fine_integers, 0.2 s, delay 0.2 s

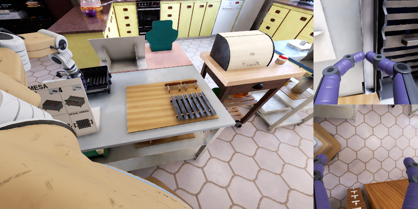R 247 -375 434, 42 11 -90, 64 -74 21, 126, tips 0 -74 146, 0 74 147. L 300 737 116, 13 16 -98, 65 73 20, 0, tips 0 7 145, 0 -9 146. Base. Head 34 49. Camera 81 46 611, 54 37 -75, 56 -83 0
24688,-37546,43369,27961,11181,6807,12610,0,-7440,14611,0,7364,14674,29961,73724,11622,10846,28665,3004,0,0,747,14472,0,-851,14554,0,0,0,5996,8502

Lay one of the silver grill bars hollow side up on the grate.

24687,-37538,43376,27964,11182,6814,12610,0,-7436,14613,0,7360,14675,31816,72165,17107,11857,28245,3043,475,0,1049,14551,0,-1045,14649,-8,8,0,5988,8499
